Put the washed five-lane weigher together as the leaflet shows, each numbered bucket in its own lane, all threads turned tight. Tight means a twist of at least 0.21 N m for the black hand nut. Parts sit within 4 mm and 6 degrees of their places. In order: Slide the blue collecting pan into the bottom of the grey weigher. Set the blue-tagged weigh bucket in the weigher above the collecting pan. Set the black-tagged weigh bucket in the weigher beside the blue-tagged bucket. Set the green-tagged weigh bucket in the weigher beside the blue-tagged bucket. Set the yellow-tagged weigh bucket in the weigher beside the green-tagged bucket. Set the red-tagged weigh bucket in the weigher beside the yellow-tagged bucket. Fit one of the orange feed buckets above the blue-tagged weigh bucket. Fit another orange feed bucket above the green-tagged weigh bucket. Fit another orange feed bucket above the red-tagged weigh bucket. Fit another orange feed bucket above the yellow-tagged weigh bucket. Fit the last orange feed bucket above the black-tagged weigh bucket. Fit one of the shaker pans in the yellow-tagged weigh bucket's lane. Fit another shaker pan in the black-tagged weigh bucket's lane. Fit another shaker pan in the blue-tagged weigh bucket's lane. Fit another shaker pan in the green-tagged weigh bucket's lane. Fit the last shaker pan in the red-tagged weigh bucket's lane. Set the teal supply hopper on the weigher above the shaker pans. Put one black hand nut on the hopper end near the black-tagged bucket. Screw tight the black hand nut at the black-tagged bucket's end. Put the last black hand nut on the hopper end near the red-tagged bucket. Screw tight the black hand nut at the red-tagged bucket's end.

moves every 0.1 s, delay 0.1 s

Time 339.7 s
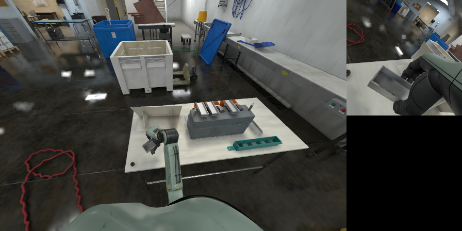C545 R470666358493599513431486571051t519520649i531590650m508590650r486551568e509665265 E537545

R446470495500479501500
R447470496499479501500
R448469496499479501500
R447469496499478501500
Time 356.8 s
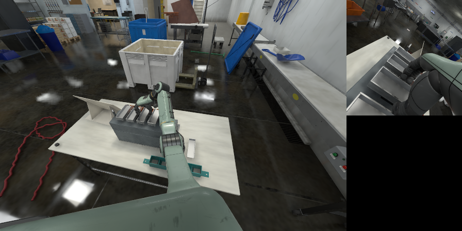C545 R451648405489599503403489521061t519517648i531596650m508596649r486548580e502616320 E580545

R500485500t501493500
R501478500t500494500i500502500m500503501
R512475498501500501500t500493500i500505500m500501500
R528477495502500503500t499500500i500504500m500499500
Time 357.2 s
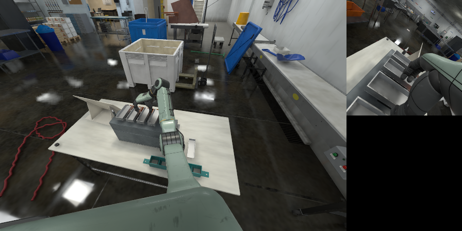C545 R452641405489599503403489520073t520508648i531597650m508603650r486548580e502614321 E580545

R544482494503500504500t500501500i500506500m500502499
R555486494503500504500
R560490495503500504500
R561494495502499503500
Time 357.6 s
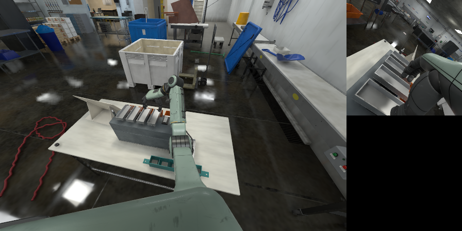C545 R472633403484598509404482520078t520507648i531604650m508605650r486548580e512618320 E580545

R561499496502499503500
R561503496502500503500
R560509496501500502500
R559513495501499501500
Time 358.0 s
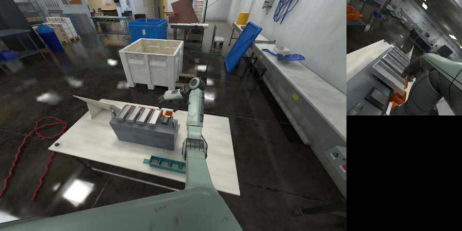C545 R498633401479597513405477519078t520507648i531604650m508605650r486548580e528621317 E580545

R556518494
R553524491
R548531488499500499500
R543536484498500498500
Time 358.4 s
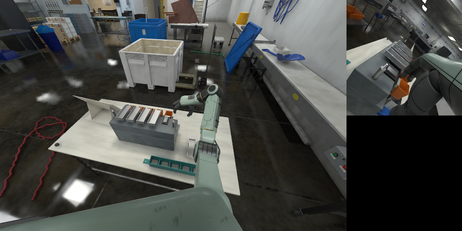C545 R523642398478597513405476518078t520507648i531604650m508605650r486548580e541623314 E580545

R535541479497500497500
R528544476497499496500
R520548473497499495500
R514549471496500495500
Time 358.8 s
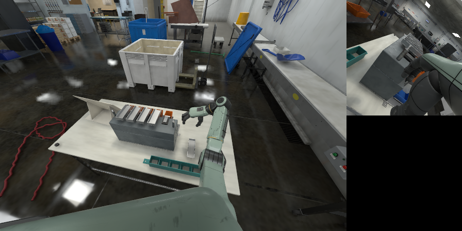C545 R537661389482598509404480518078t520507648i531604650m508605650r486548580e547629307 E580545

R508550471496500496500
R504551472496499496500
R502550477497499496500
R500546483498500497500
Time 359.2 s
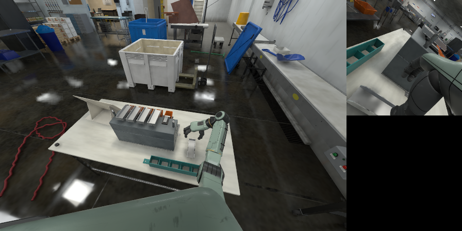C545 R541684376487599503402487518078t520507648i531604650m508605650r486548580e545640297 E580545

R500536489
R500524495499500499500
R500512498
R499504499
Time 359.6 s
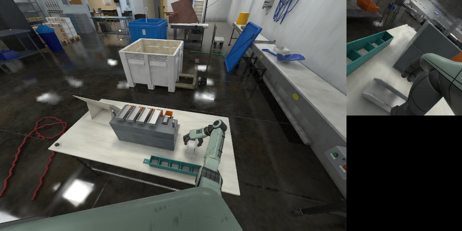C545 R541698372490599502402489518078t520507648i531604650m508605650r486548580e544644292 E580545

hold
R500500500
hold
hold
R500504500
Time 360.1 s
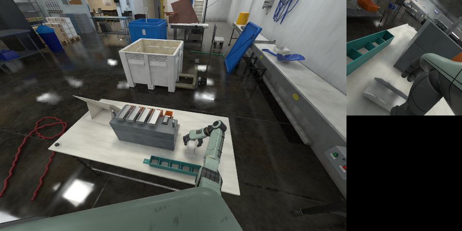C545 R541698372490599502402490518078t520507648i531604650m508605650r486548580e543645292 E580545

R500510500
R500514501
R501517501501500500500
R501517500
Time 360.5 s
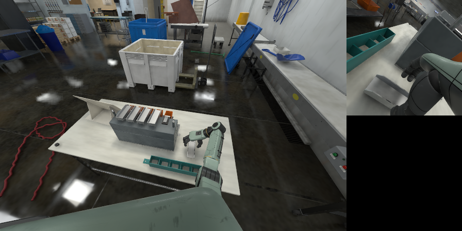C545 R541704372490599502402489518078t520507648i531604650m508605650r486548580e544644292 E580545

R501516500
R500513500
R500511500
R500506500
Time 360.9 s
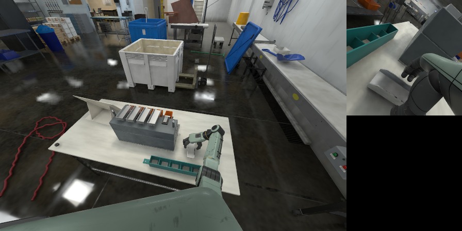C545 R541710372489599502402489518078t520507648i531604650m508605650r486548580e544644293 E580545

R500502500
Rt500502500m500499500
Rt500505500i500496500m500496500
Rt500509500i500493500m500492500
Rt500511500i500490500m500490500
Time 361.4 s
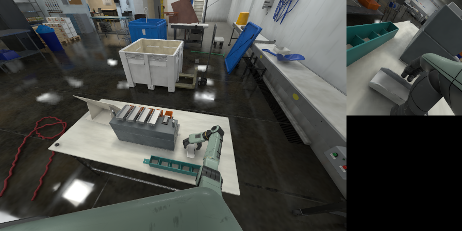C545 R541711372490599502402489518076t520509648i531604650m508604650r486548580e544644293 E580545

Rt500511500i500489500m500489500
Rt500510500i500489500m500489500
Rt500497500i500490500m500490500
Rt500503500i499499500m500500499r500500499
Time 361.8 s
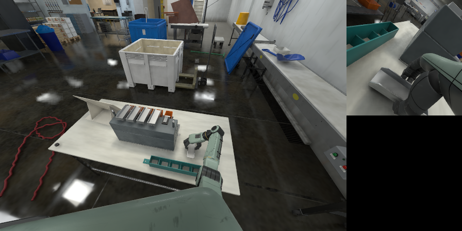C545 R541711372490599502402489518053t520520649i531592650m508592650r486548580e544644293 E580545

Rt501512499i499498499m500499499r500500496
Rt501522497i499498499m500498499
Rt501518497i499494498m500495498r500500496
Rt501518497i499489498m500490498r500500497
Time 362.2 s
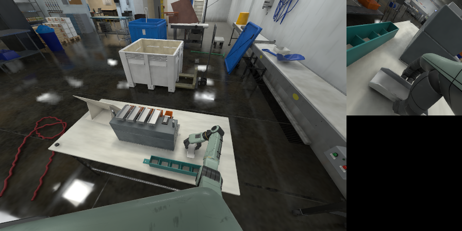C545 R541711372490599502402490518052t520521649i531592650m508592650r486549577e544644293 E580545

Ri499488498r500500497
Rr500501497
Rr500501497
hold
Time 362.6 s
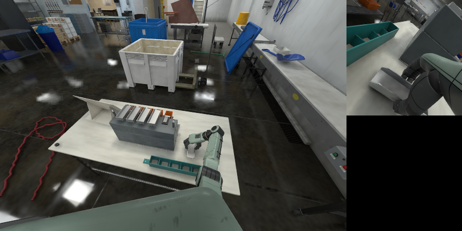C545 R541711372490599502402489518051t520521649i531591650m508591650r486549573e544644293 E580545

R500494500r500501497
R501486500
R507476500500506500500
R516466498499513500500r500501498
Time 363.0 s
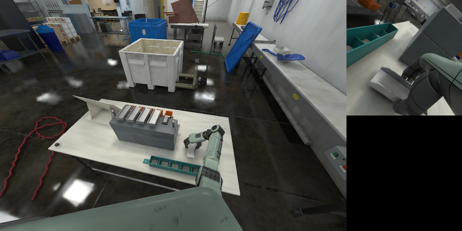C545 R541708372490599502402490518051t520521649i531591650m508591650r486550569e544644292 E580545

R528462495499521501500
R540462494499528501500
R547465493499531501500
R549466493499532501500
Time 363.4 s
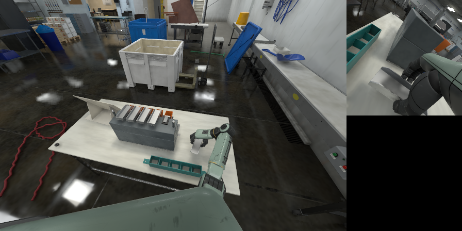C545 R553693371490599504412490547051t520521649i531591650m508591650r486551568e546649284 E580545

R550467493499532501500
R550469493499532501500
R550469493500532501500
R550469493500533500500
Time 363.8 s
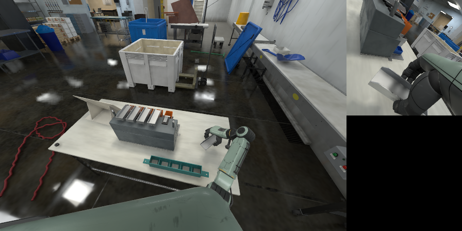C545 R578677368492599508451489586051t520521649i531591650m508591650r486551567e553652275 E580545

R550469493500533500500
R551469493500532500500
R551469493499532500500
R551468493499532499500
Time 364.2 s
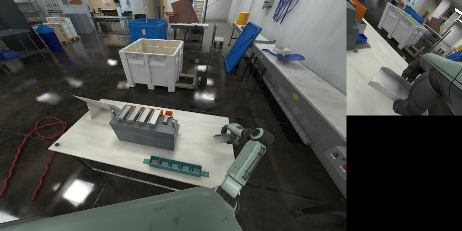C545 R598665365494599511492488599051t520521649i531591650m508591650r486551567e556651273 E580545

R550468493500532498500
R550468494500532498500
R550468494499531499500
R551467494499531499500i500490499r500501500
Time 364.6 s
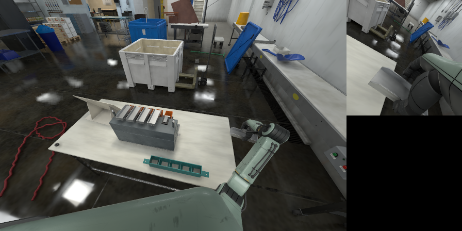C545 R620651362500599512540489591051t520521649i531591650m508591650r486551567e562647276 E580545

R551467494498531498500
R550467495498530498500
R550467495498530498500
R551468495498530498500
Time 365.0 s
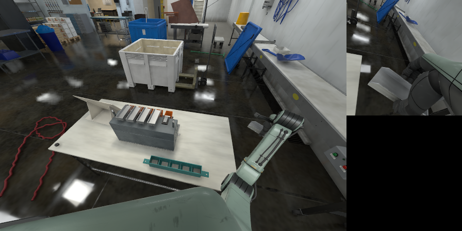C545 R643637359505599509577490563051t520521649i531591650m509591650r486552567e571636284 E580545

R548470496498528498500
R543473496498526498500
R533479497498522498500
R522485499498516498500
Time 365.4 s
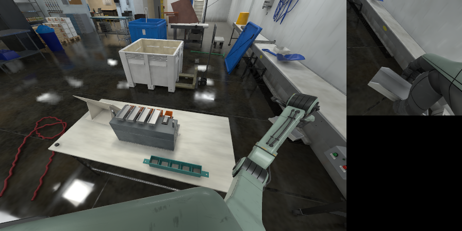C545 R664624356509600504596491525051t520521649i531591650m509591650r486552567e580619293 E580545

R511492500498509499500
R503497501499503499500
hold
hold
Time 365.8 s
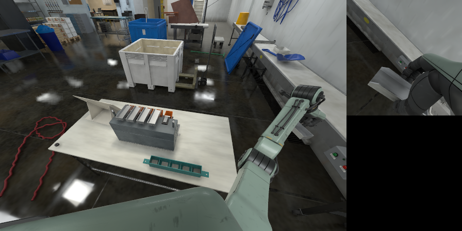C545 R671621356510600501599490509051t520521649i531591650m509591650r486552567e583611296 E580545

hold
R500499500
B499500499
B496500494
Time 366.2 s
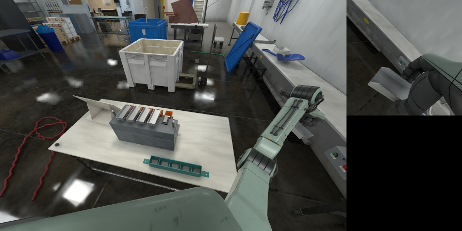C545 R671621356511599501599489509051t520521649i531591650m509591650r486552567e583611296 E580545

B490500485
B484500475
R498497497 B478501466
R499497497 B473501458
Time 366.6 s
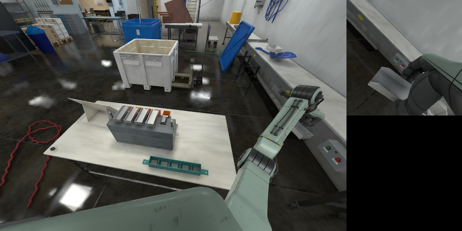C545 R671621356510599501599490509051t520521649i531591650m509591650r486552567e582611298 E580545

B468501453
B464502447
R499499499500501500500 B462502441
B460502439
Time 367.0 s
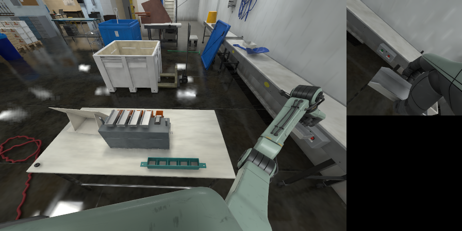C545 R671621355510599501599490509051t520521649i531591650m509591650r486552567e583611299 E580545

B458503436
B457503435
Rt502519497m499490498 B458503438
B460502441
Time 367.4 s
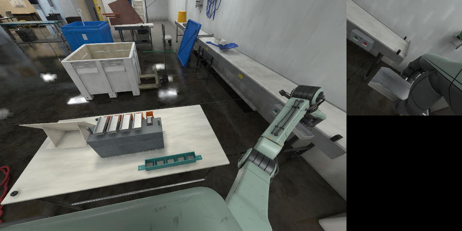C545 R671621355510599501599490508051t520521649i531591650m509591650r486552567e583611299 E580545

B463502445
B466502449
B470502455
R500499501 B475501463
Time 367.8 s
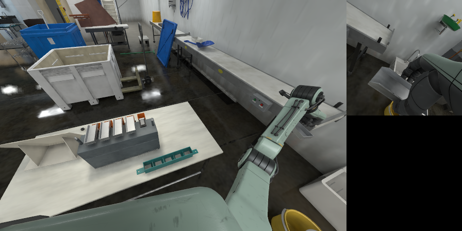C545 R671620355510599501599490508051t520521649i531591650m508591650r486552567e583611298 E580545

B481501472
R499500502 B486501479
B492501488
R500500502 B497501497
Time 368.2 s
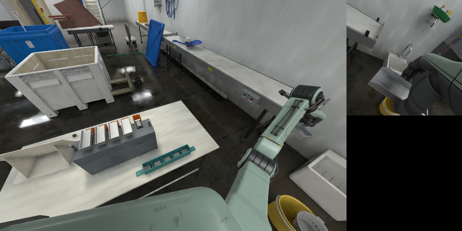C545 R671620356510599501599490508051t520521649i531591650m508591650r486552567e583611297 E580545

B497501505
B493500511
B488500519
B484500526
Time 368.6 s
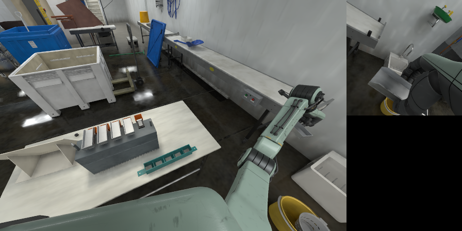C545 R670621356510600501599490508051t520521649i531591650m508591650r486552567e583611296 E580545

R497497500500499499500 B480500533
R498499501 B476500540
B473499546
B469499553
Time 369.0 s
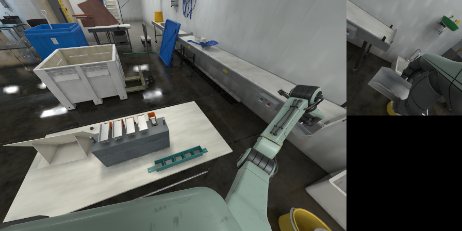C545 R670621356511599501599489509051t520521649i531591650m508591650r486552567e585611295 E580545

B466498556
B464498560
R498498500 B462498563
B459497566
